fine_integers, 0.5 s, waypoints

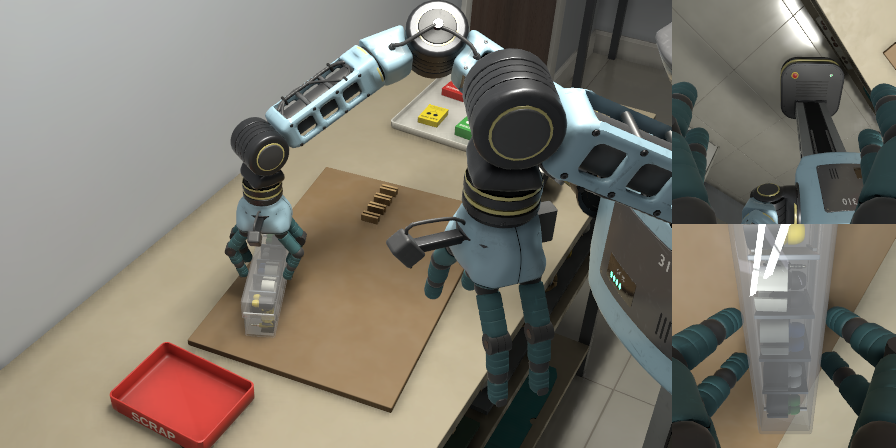R 511 -401 82, 0 1 -100, 91 -41 -1, 54, tips 19 -35 130, 19 35 131, -19 35 131, -19 -34 131. L 462 197 474, 0 0 -100, 0 -100 0, 112, tips 19 66 131, 19 -66 131, -19 -66 131, -19 66 131. Base. Camera 766 705 1040, -25 -75 -61, -95 32 0
51066,-40097,8211,-26332,-17008,-4,5354,1861,-3453,13026,1857,3521,13086,-1857,3520,13125,-1857,-3424,13086,46215,19689,47433,-31408,-2,-5,11170,1857,6608,13105,1857,-6611,13103,-1857,-6610,13103,-1857,6611,13103,0,0,0

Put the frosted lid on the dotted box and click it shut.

51023,-40063,8702,-26326,-16999,8,6458,1861,-3987,13128,1857,4091,13085,-1857,4042,13128,-1857,-4052,13089,46219,19687,47423,-31410,-2,-3,11170,1857,6608,13105,1857,-6611,13103,-1857,-6610,13103,-1857,6611,13102,3,4,5
